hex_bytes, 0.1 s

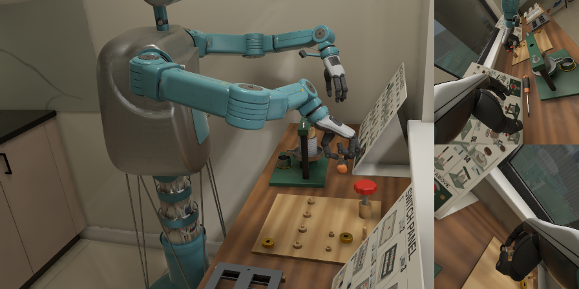R 285 551 1091, -3 99 -11, 92 -1 -39, 6, tips 18 32 107, 19 60 108, 7 44 69. L 361 477 1463, 0 100 0, -23 0 97, 58, tips 15 -10 125, 24 -83 125, 7 -83 126. Base. Camera 680, -5 39 92, 99 12 0

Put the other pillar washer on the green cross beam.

838728743800800800FAF800800800800800800800800800800800800800800800650800800800800800800800800800800800800
